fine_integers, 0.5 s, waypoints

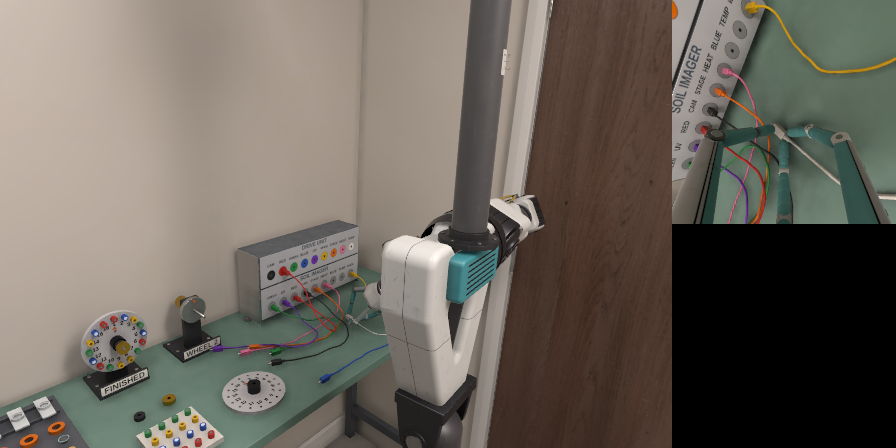R 482 -402 15, 65 -15 -74, -73 16 -67, 19, tips 0 -22 199, 11 6 199, -11 6 199. Base. Camera -272 614 716, 61 -74 -29, -77 -64 2
48162,-40214,1476,-16139,20141,-7755,1884,0,-2237,19949,1122,599,19948,-1086,593,19938,0,0,0

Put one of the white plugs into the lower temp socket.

48313,-40226,1272,-16142,20141,-7750,1601,0,-2226,19895,119,440,19890,-333,451,19976,34,-7,0
